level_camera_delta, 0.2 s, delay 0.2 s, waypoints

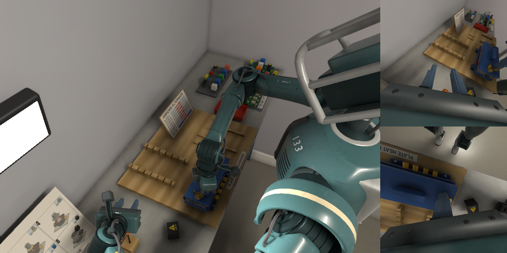R 68 832 523, 0 100 1, 8 1 -100, 0. L -169 781 444, 8 56 83, 100 0 -9, 34. Base. Camera 946, 2 71 71, 100 -2 0

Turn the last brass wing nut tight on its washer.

R481500473500467500500 L500500500500500500500 B500500500
